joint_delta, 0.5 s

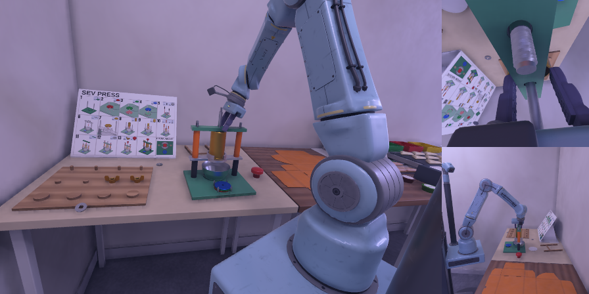R joints 5 22 -16 111 23 65 47, 517 -60 207, 16 41 -90, -93 36 0, 39. Torso joints 450. Base. Camera -34 405 351, 72 -62 -30, -62 -77 10

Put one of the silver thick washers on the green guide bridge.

R454475490453435540586499 B500500500
